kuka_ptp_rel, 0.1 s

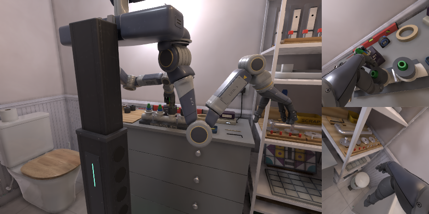R joints 103 29 -30 119 22 -105 1, 209 -566 188, 0 1 -100, 50 -87 -1, 96, tips 15 -12 123, 21 106 124, 4 106 125, -13 107 122, -28 104 102. L joints 1 64 -86 95 28 -108 104, 436 -37 121, 0 0 -100, -94 -35 0, 58, tips 15 -10 125, 24 -83 126, 6 -84 126, -10 -40 66, -21 -39 60. Torso joints 681. Base. Camera -524 -485 388, 85 47 -24, 48 -88 -1

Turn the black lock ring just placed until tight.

L: GRIP(56.1)
L: SET_thumb({thumb_x 0.2, thumb_y -1.5, thumb_z 0.0})
L: SET_index({index_x 0.7, index_y 1.1, index_z 0.0})
L: SET_middle({middle_x 0.0, middle_y 2.6, middle_z 0.0})
